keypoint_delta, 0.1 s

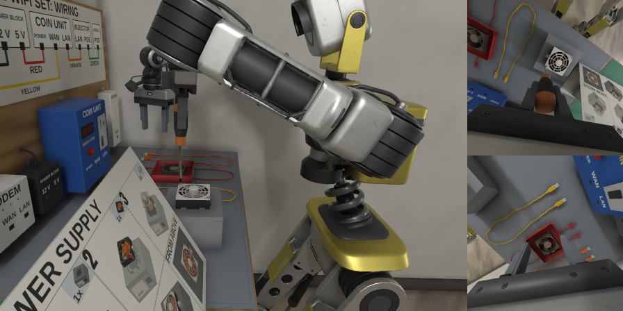R -234 244 902, 0 100 0, -95 0 31, 60. L -116 169 685, -3 100 -2, 32 -1 -95, 29. Base. Camera 447, 2 34 94, 100 -6 0

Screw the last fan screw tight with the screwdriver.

R500500500 L500502499479500530519500477 B500500500
